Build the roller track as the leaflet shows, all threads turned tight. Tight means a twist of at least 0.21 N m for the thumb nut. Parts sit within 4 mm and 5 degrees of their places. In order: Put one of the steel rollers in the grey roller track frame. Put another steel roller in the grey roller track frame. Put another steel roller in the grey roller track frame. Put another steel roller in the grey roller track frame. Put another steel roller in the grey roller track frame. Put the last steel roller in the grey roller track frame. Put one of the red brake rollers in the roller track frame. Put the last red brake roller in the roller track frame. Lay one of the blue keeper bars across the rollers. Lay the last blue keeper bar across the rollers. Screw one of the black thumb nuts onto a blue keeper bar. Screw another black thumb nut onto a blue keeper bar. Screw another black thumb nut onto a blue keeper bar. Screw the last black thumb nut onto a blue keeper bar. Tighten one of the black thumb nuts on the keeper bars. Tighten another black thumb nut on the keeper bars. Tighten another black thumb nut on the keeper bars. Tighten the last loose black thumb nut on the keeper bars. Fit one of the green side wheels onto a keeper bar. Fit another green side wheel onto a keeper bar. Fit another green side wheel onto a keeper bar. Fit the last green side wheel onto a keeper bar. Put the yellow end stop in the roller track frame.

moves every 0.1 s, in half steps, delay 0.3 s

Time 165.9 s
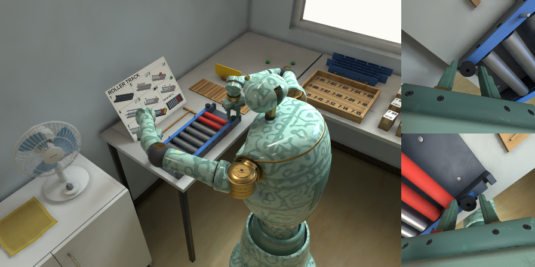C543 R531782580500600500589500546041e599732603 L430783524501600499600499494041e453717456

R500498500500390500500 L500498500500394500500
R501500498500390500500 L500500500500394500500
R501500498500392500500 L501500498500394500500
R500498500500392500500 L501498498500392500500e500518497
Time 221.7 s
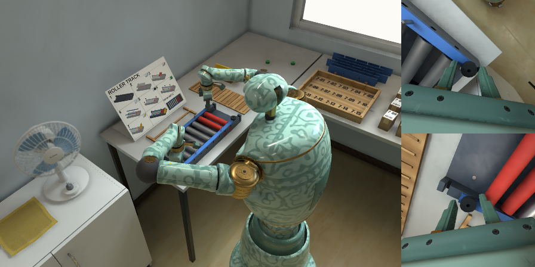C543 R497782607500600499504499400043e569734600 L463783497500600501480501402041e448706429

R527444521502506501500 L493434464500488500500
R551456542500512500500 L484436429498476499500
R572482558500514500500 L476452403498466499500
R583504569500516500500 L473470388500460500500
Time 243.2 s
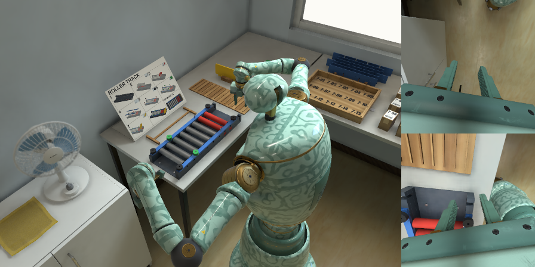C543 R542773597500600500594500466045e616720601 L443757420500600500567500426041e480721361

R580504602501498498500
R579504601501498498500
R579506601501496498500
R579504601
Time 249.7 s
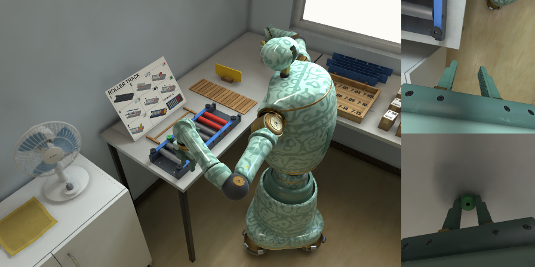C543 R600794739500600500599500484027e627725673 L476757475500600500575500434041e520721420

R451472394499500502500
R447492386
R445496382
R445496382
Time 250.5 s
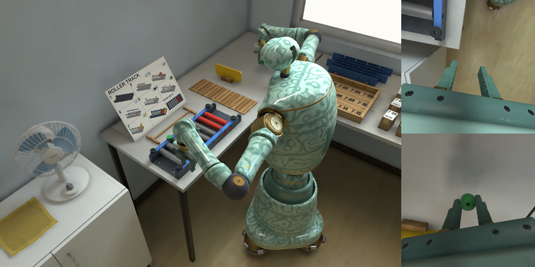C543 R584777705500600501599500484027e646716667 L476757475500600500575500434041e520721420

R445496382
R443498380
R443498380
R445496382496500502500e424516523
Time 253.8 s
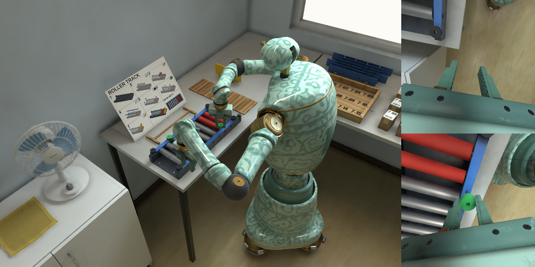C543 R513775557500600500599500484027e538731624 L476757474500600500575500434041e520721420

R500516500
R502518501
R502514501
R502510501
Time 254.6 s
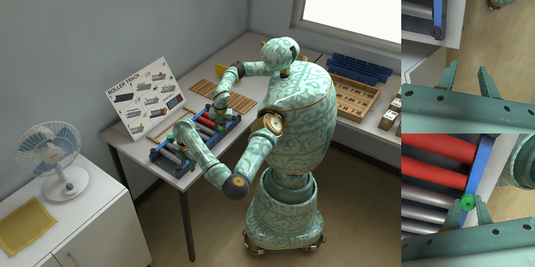C543 R513782558500600500599500484027e539736624 L476757474500600500575500434041e520721420

R502498501500500500517
hold
hold
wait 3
R500484500
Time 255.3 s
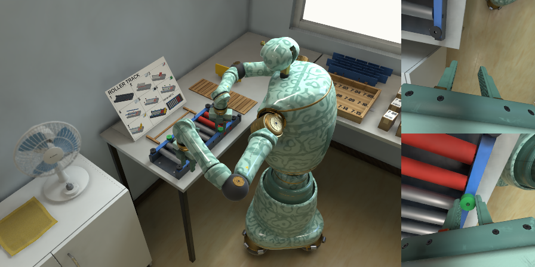C543 R513782558500600500599500484027e539736624 L476757474500600500575500434041e520721420

R500458500
R507444518
R517446553500498500500
R525464585
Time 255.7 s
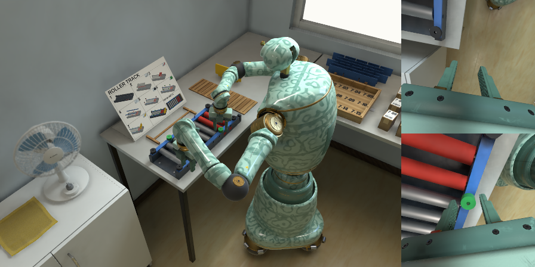C543 R513781558500600500599500484044e539735625 L476757475500600500575500434041e520721420

R532486606500496500500
R539502613
R544508617501496498500
R548508615501496498500
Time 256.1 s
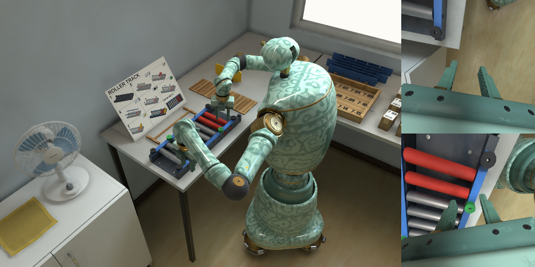C543 R517771570499600500599501485044e542729634 L476757475500600500575500434041e520721420

R550508615501496498500
R554508613501496498500
R557508612501496498500
R558508608501496498500
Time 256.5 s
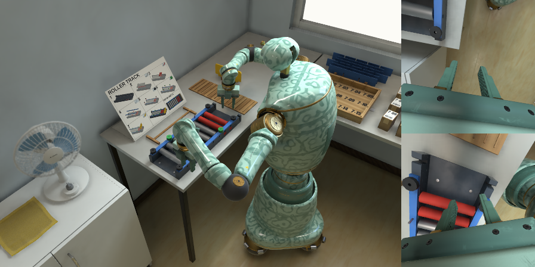C543 R526772594499600500599501488044e559728655 L476757475500600500575500434041e520721420

R561510608501496498500
R564510607501496498500
R567508607501496498500
R569508604501496498500
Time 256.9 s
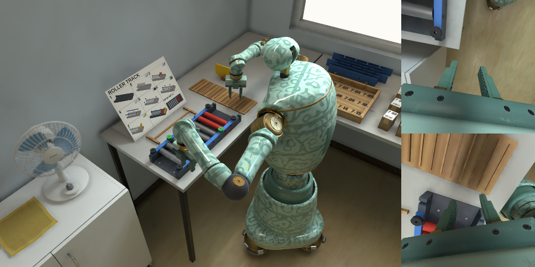C543 R537773618499600500600501491044e583727670 L476757475500600500575500434041e520721420

R571508601501496498500
R574506600501496498500
R575506599503496500500
R577508597503496500500
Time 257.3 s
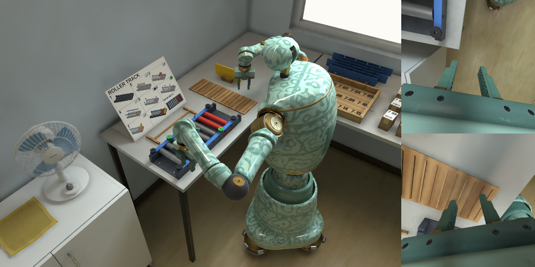C543 R550775637500600499600500494044e611724675 L476757475500600500575500434041e520721420

R578508596501496498500
R579506594501496498500
R580506592501496498500
R583506592501496498500
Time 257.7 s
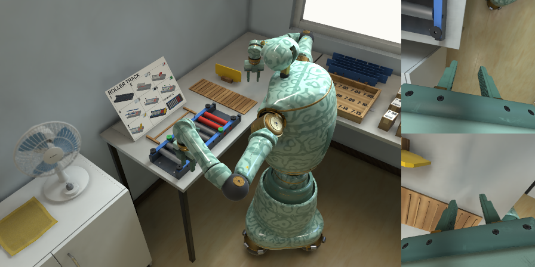C543 R567777660500600500600500497044e637720671 L476757475500600500575500434041e520721420

R584508590501496498500
R585508586500496500500e544486469
R586506584500494500500e535494474
R586506584
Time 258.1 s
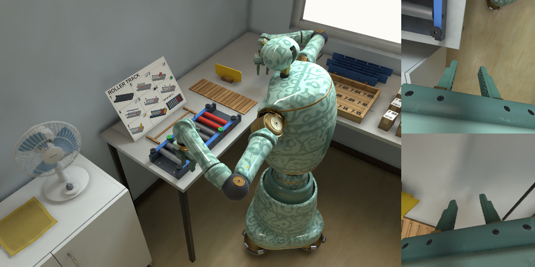C543 R584779680500600499600500500044e653715663 L476757475500600500575500434041e520721420

R589506584501496498500
R590508582501496498500
R589506581501496498500
R592506581501496498500e499506502
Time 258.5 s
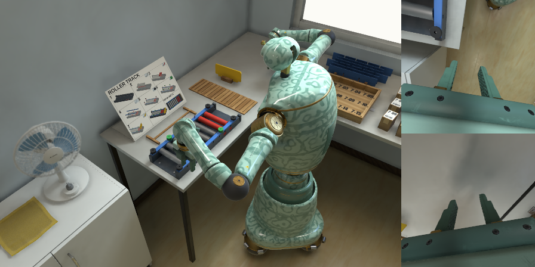C543 R603780698499600499600501503044e660712657 L476757475500600500575500434041e520721420

R590508580501496498500
R590508577501496498500
R586506572501496498500
R575504563501496498500
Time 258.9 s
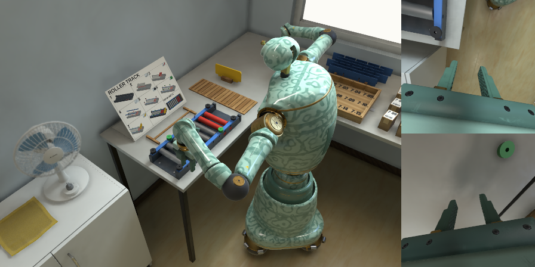C543 R622782716500600499600500506044e661712656 L476757475500600500575500434041e520721420

R561504549501496498500
R537504531
R515502514
hold
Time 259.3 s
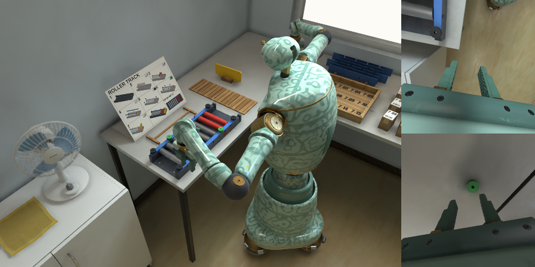C543 R640783730500600499600500509044e656713661 L476757475500600500575500434041e520721420

hold
hold
hold
R491522495502500501500
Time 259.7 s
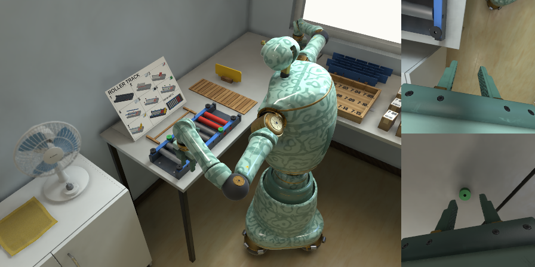C543 R644784733500600500600500510044e653715663 L476757475500600500575500434041e520720420

R486544492
R489548494
R497542498
R500532500
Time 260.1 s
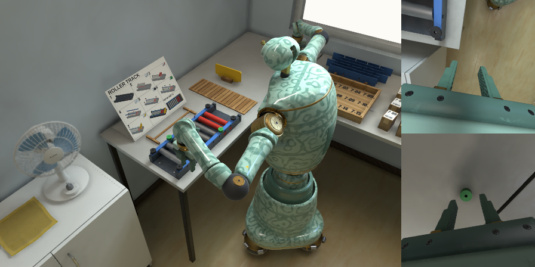C543 R642787732500600500600500510044e654715663 L476757475500600500575500434041e520720420

R500524500
R501512498
hold
hold
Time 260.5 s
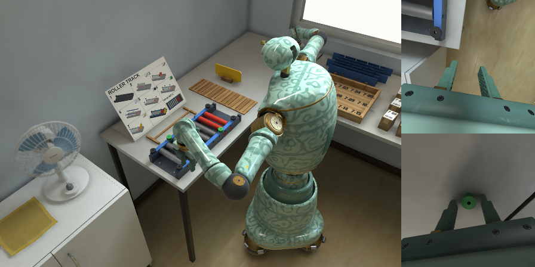C543 R641795732500600500600500510044e652717664 L476757475500600500575500434041e520720420

hold
R500500500500500500460
R500500500500500500460
R500500500500500500473
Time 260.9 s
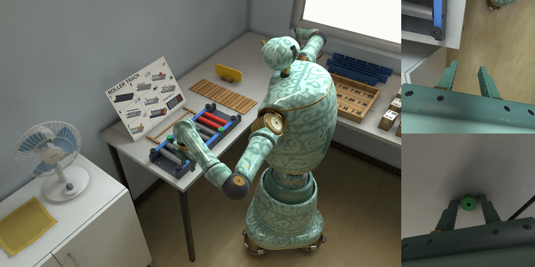C543 R641796732500600500600500510044e651717664 L476757475500600500575500434041e520720420

hold
R500494500
R500472500e512498491
R498446496e521492486
R481424483
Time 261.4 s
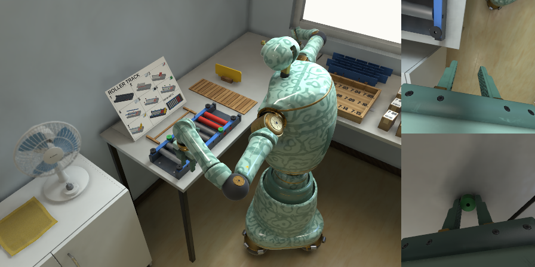C543 R641796732500600500600500510027e651717664 L476757475500600500575500434041e520720420

R461418465
R438442442
R419472425
R410490418e524494478
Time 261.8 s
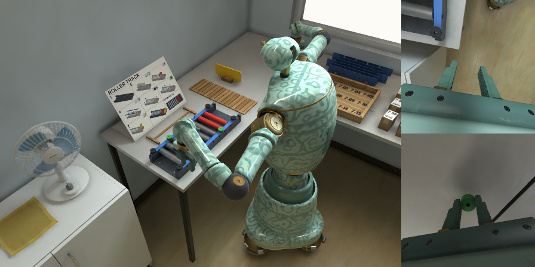C543 R639784729500600501600500510027e656715661 L476757475500600500575500434041e520721420

R409496415e515500487
R408498413e508502493
R408498413e499502502
R408496413e490506510
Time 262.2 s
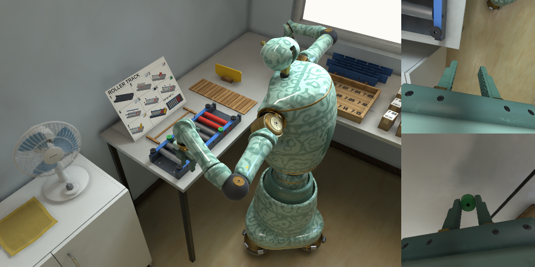C543 R622778714500600501600499510027e662711656 L476757475500600500575500434041e520721420

R408498413e482508517
R408498413499500502500e476512522
R408498413
R408496413
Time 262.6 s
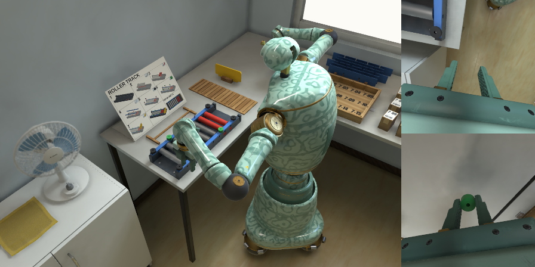C543 R603777696501600501600499510027e662711655 L476757475500600500575500434041e520721420

R408498413
R409498415498500503500
R409498415
R411496416
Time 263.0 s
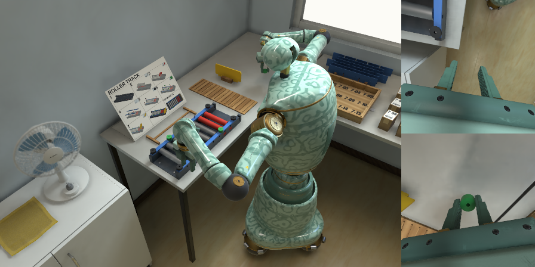C543 R584776679501600501600499510027e655714661 L476757475500600500575500434041e520721420

R409496415
R409496415e390526531
R411496416e382520522
R411496416
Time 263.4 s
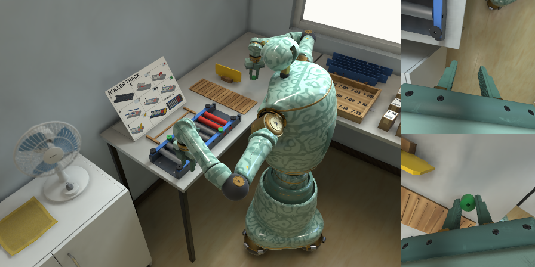C543 R565776661500600500600500510027e639719670 L476757475500600500575500434041e520721420

R412496414
R411496416
R412496417
R412496417
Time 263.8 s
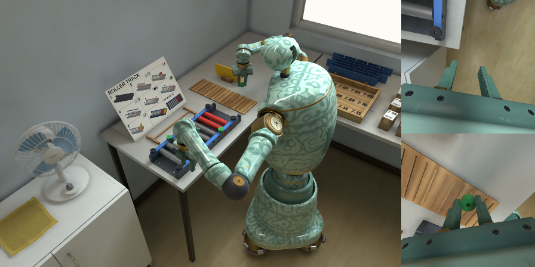C543 R548775645500600501600500510027e613724675 L476757475500600500575500434041e520721420

R411496416
R412496414
R411496416
R412496417
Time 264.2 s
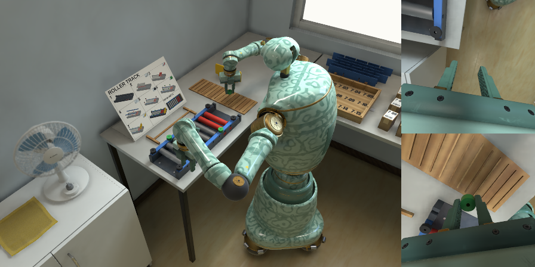C543 R527774626501600501600499510027e586728671 L476757475500600500575500434041e520721420

R412496417
R412496417
R411496419
R413496420
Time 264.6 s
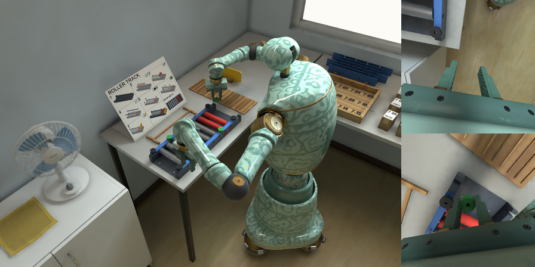C543 R510774610501600501600499510027e562728658 L476757475500600500575500434041e520721420

R417496424
R431496439
R447496454
R471498475498498503500
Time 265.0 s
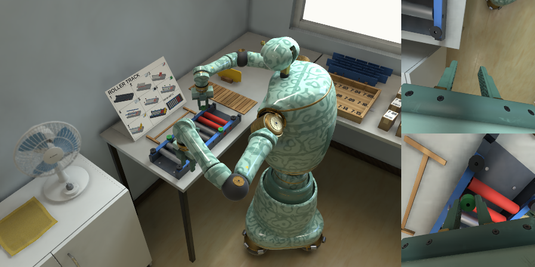C543 R489773590501600501600499510027e545726639 L476757475500600500575500434041e520721420

hold
hold
hold
hold
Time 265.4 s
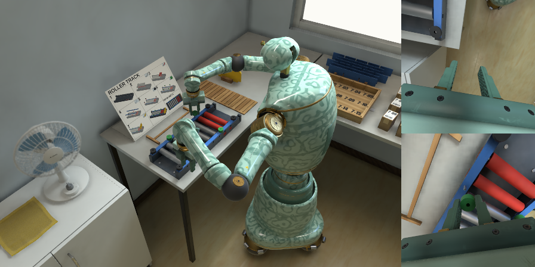C543 R480772581500600500599500510027e538724625 L476757474500600500575500434041e520721420

hold
R496514515
R493526525
R495526519
R499520507
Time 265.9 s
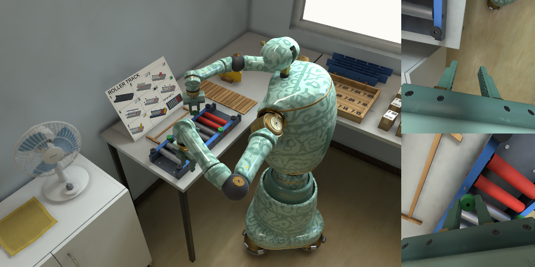C543 R480772582500600500599500511027e538724625 L476757474500600500575500434041e520721420

R502518501
R502516501
R500516500
R500516500
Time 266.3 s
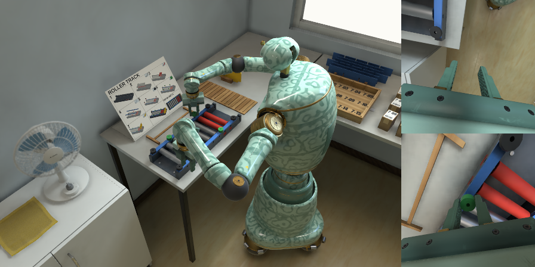C543 R479778585500600500599500511027e539727626 L476757475500600500575500434041e520721420

R501514498
R501510498
hold
hold
